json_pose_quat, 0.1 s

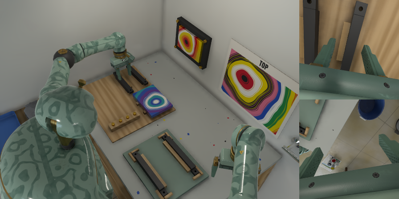R 524 -236 252, -1 0 -100, 78 -62 -1, 110. L 476 556 82, 2 -19 -98, -99 -11 0, 52. Base. Camera 75 -510 1118, 31 60 -74, 89 -46 0
{"right": {"position": [0.524, -0.236, 0.252], "rotation": [0.000, -0.900, -0.435, 0.006], "gripper": 0.110}, "left": {"position": [0.476, 0.556, 0.082], "rotation": [0.062, 0.742, -0.664, 0.071], "gripper": 0.052}, "base": [0.000, 0.000, 0.000]}

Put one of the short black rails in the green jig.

{"right": {"rotation": [0.001, -0.900, -0.436, 0.007]}, "left": {"position": [0.475, 0.555, 0.066]}}
